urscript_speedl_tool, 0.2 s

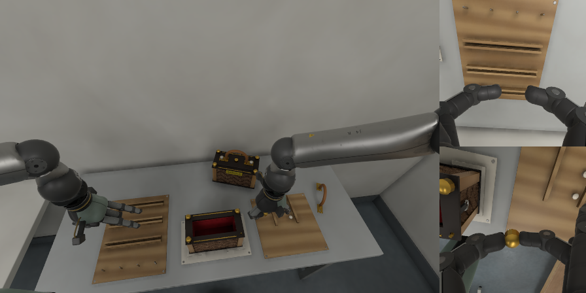R 155 670 286, 0 100 0, 92 0 38, 12, tips 0 -17 128, 23 84 143, 0 13 130, -23 78 145. L -355 626 235, 0 100 0, -99 0 -13, 25, tips 0 23 129, 23 -102 129, 0 -20 130, -23 -102 129. Base. Camera 828, 0 75 66, 100 0 0

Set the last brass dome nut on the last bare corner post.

speedl(in_tool([-0.033, -0.235, -0.001, 0.02, 0.01, -1.71]), a=5) # right
rq_move(255) # right
set_thumb([0.000, 0.000, 0.000]) # right
set_index([0.000, 0.000, 0.000]) # right
set_middle([0.000, 0.000, 0.000]) # right
set_ring([0.000, 0.000, 0.000]) # right
speedl(in_tool([0.000, 0.002, 0.001, 0.00, 0.00, 0.00]), a=5) # left
rq_move(205) # left
set_thumb([0.000, 0.000, 0.000]) # left
set_index([0.000, 0.000, 0.000]) # left
set_middle([0.000, 0.000, 0.000]) # left
set_ring([0.000, 0.000, 0.000]) # left
set_base([0.000, 0.000, 0.00])
